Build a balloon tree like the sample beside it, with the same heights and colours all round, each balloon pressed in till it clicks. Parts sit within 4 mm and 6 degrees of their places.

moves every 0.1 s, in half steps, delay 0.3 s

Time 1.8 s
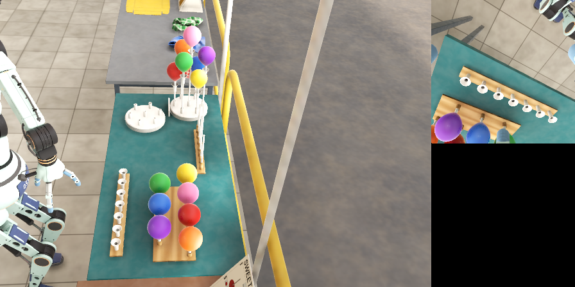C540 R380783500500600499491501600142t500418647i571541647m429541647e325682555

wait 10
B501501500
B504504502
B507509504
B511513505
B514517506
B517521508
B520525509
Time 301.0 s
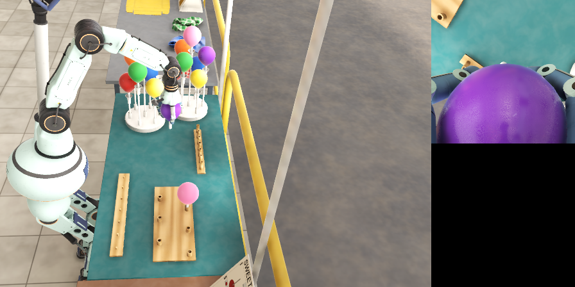C540 R472782627501600499473501596049t500466645i528515645m472516645e398682601

R480468599500498500500
R479468598
R477468596503498500500
R476468597
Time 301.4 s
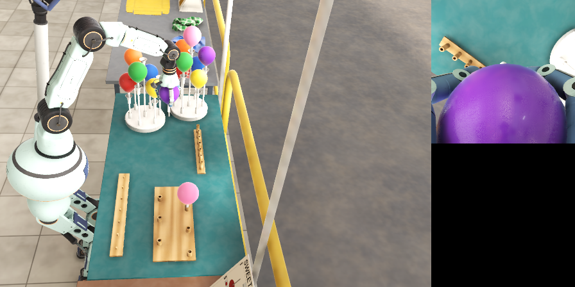C540 R468775650501600499472501596049t500466645i528515645m472516645e397683608

R474470596501498502500
R474470599
R474472599
R474476599502498499500
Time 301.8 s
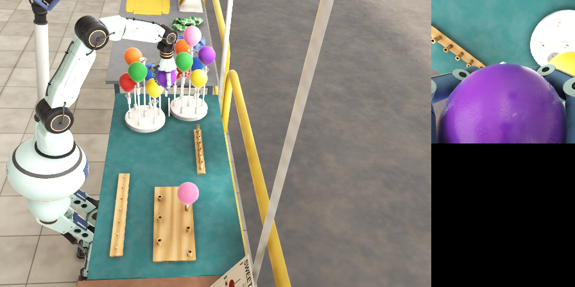C540 R462768671501600499471501596049t500466645i528515645m472516645e398686616

R473480600
R473486600
R474494602501498502500
R476510589
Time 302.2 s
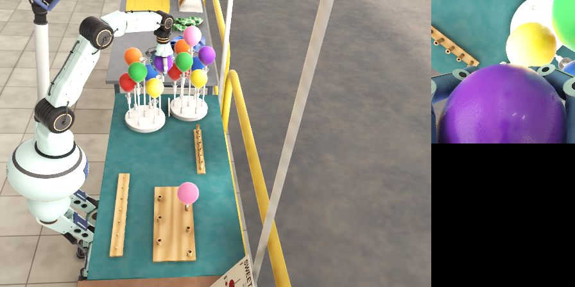C540 R456762693501600500470501595049t500466645i528515645m472516645e399692628

R480524572
R488530544
R496530520
R500518506
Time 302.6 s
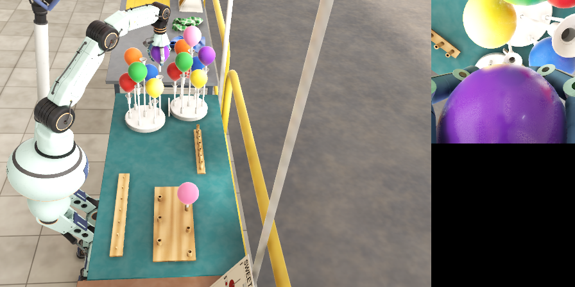C540 R451764713501600499469501595049t500466645i528515645m472516645e401702642

hold
hold
hold
R503518497
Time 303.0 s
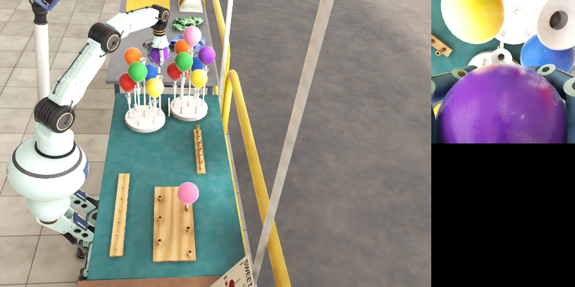C540 R450768715501600500469500595051t500464646i528515645m472516646e401704643

R505536496
R503542497
R502538499
R499530498
R497524500i495495498m504496499
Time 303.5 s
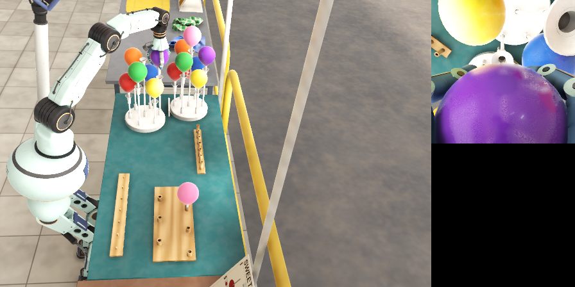C540 R451773715500600500469500595051t500463646i528515645m472516646e402705643

R499522498
R500522500
R500526500
R500532500i493497498m508497498
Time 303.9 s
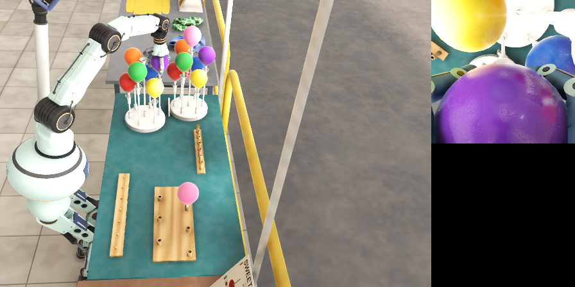C540 R450779715501600500469500595052t500463646i528515645m472515646e402705643

R501532502
hold
hold
hold
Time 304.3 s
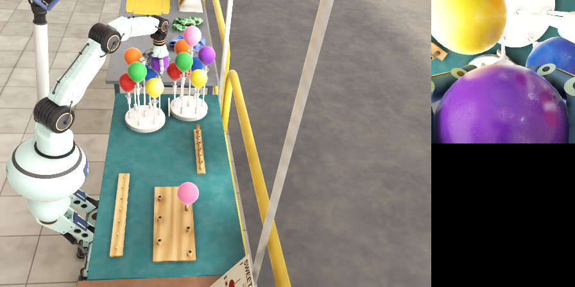C540 R450780715501600501469499595051t500463646i528515645m472515645e402705643

hold
R501514502
R501500502
R501486502
R500474500
